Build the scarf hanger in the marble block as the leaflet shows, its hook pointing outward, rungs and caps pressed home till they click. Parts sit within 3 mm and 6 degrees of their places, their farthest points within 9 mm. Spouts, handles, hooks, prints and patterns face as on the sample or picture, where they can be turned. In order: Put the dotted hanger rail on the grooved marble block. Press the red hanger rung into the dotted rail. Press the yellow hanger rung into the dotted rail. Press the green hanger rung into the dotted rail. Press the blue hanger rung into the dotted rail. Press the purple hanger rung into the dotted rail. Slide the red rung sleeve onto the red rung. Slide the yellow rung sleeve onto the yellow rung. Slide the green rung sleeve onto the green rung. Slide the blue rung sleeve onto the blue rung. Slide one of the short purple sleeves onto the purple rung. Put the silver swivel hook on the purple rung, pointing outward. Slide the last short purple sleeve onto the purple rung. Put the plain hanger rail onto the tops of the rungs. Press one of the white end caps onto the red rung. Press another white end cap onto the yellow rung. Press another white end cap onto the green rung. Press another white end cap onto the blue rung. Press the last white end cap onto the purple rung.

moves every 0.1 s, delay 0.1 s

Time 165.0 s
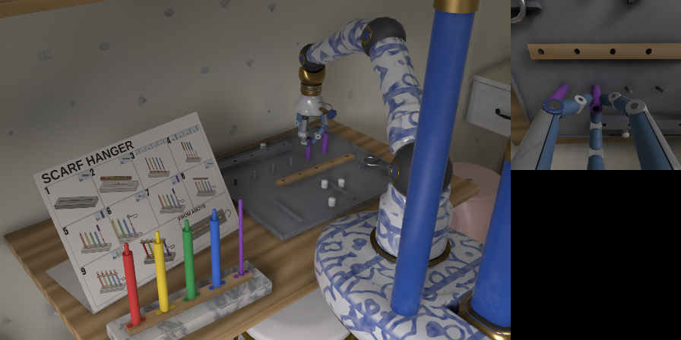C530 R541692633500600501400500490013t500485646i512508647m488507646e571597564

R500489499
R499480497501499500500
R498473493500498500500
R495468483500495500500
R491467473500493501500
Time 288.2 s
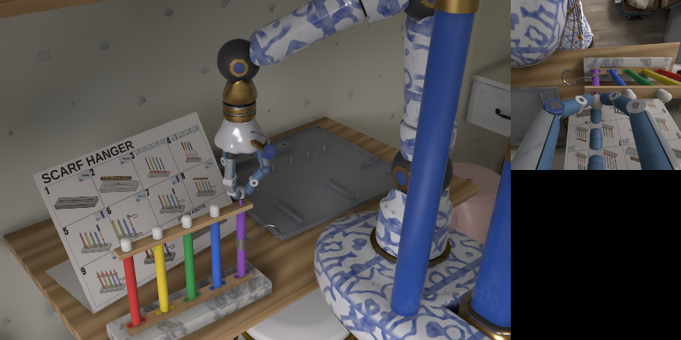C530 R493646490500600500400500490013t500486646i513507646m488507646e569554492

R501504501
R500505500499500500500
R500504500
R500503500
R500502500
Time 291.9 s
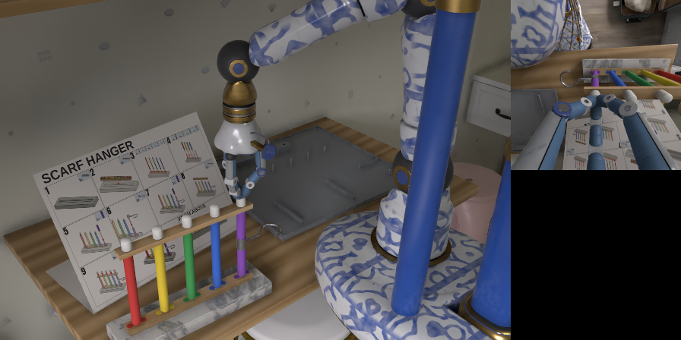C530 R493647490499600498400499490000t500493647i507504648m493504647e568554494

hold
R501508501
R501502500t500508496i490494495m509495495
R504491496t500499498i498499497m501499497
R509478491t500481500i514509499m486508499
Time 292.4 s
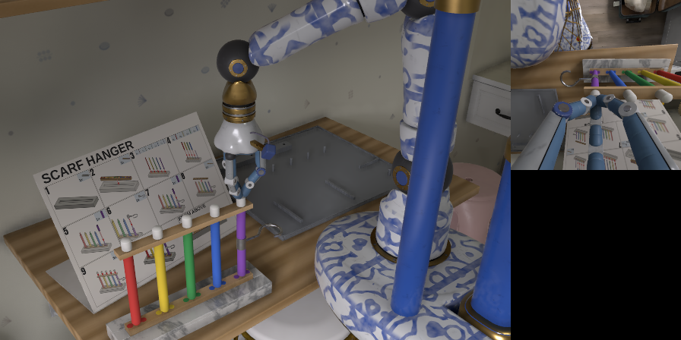C530 R493646490500600498400500490000t500493647i506504648m493504647e569554492

R516470482t500471500i525515499m475514500
R520470476t500472500i525515500m476514501
R517478479
R511487486
R506495494
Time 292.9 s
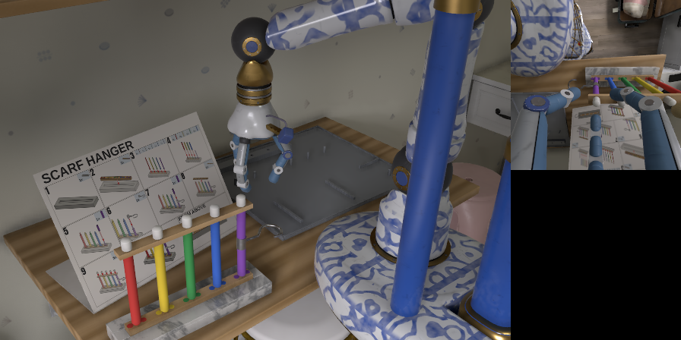C530 R501634480500600498400499490057t500463647i531518647m469518647e581555475

R502498498
hold
hold
hold
hold
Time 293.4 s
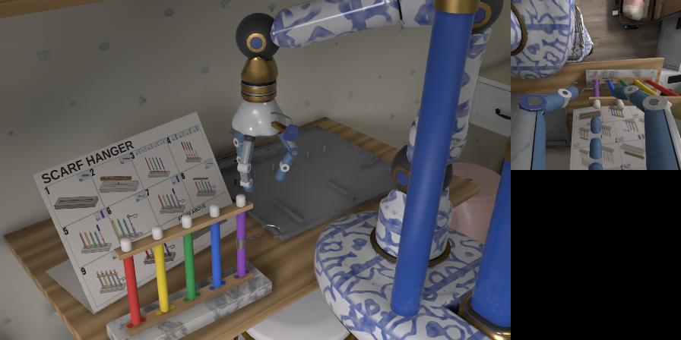C530 R501633479500600498400500490060t500462647i533519647m468518647e581555474

hold
hold
hold
hold
hold
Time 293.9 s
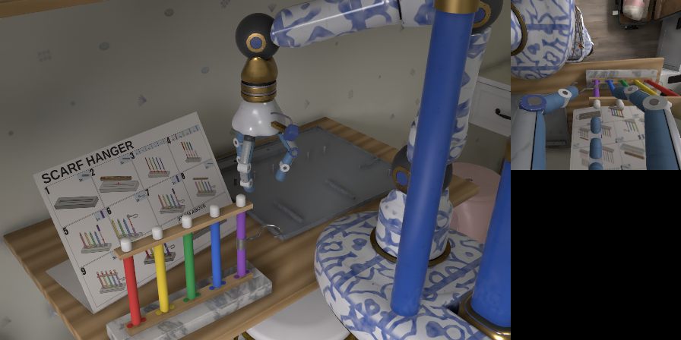C530 R502633479500600498400500490060t500462647i533519647m468518647e581555474

hold
hold
hold
hold
hold
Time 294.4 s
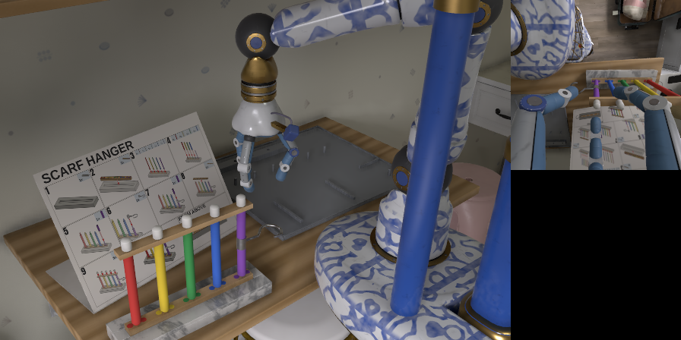C530 R502633479500600498400500490060t500462647i533519647m468518647e581555474

done
